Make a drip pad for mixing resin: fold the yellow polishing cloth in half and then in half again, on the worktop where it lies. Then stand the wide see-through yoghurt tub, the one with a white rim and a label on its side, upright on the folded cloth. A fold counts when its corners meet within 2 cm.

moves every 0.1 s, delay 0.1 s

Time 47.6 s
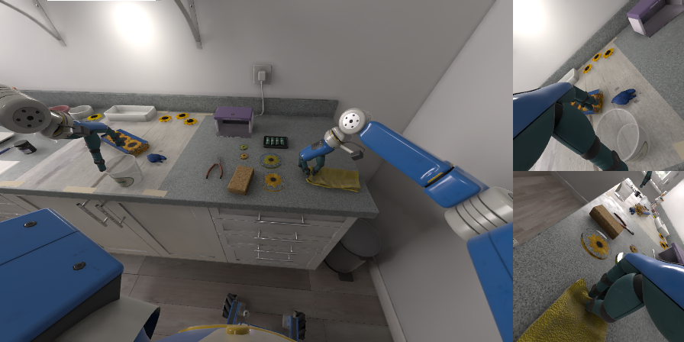C545 R547616362510600499402510518000t515533624i522547625m504547624e606574290 L387590355500600500511500401096t515512623i521394624m504394625e374523251 E512545

R506482498501500509500t505539480m502487493
R513474497502500513500t505539480
R519471495503500516500e516500485
R525475493503500517500
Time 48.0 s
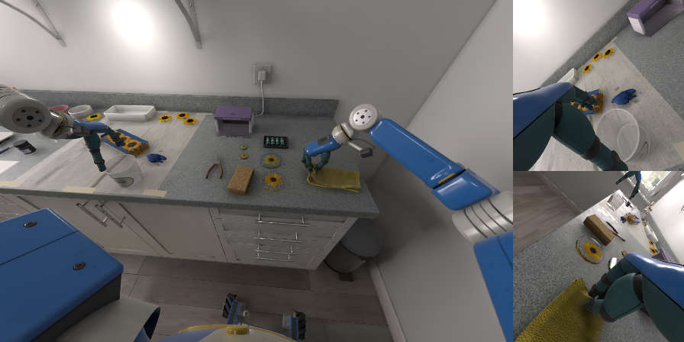C545 R549610361498600500402498518000t515534624i522548625m504546624e609575287 L387590355500600500511500401096t515512623i521394624m504394625e374523250 E512545

R530481493503500517500
R531488494503500515500
R527492495503500512500t505539480m502487492
R516496496501500507500
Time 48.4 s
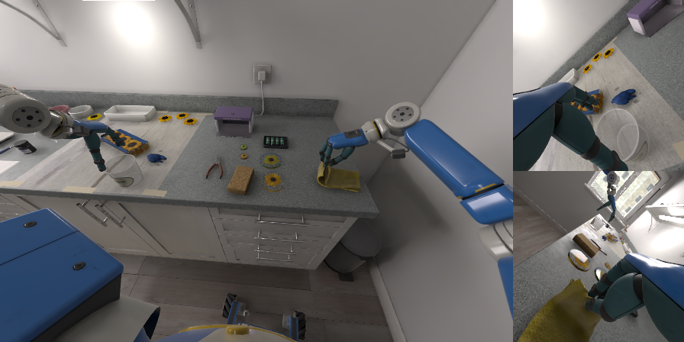C545 R559602359474596505405474517000t516535624i522548625m504546625e616578279 L387590355500600500511500401096t515512623i521394624m504394625e374523250 E512545

R505498497500500503500
hold
R500499499
hold
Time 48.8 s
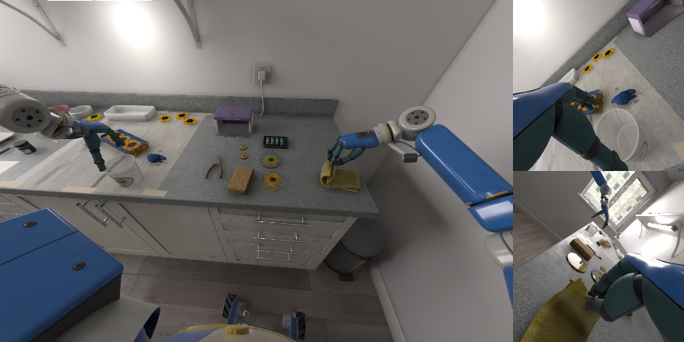C545 R563601358468594506407467517000t516535624i522548625m504547625e617579277 L387590355500600500511500401096t515512623i521394624m504394625e374523250 E512545

R502499499 L501500499
R509500498501500502500 L501506500
R518502496501500506500 L501513500
R526506494501500509500 L502517500
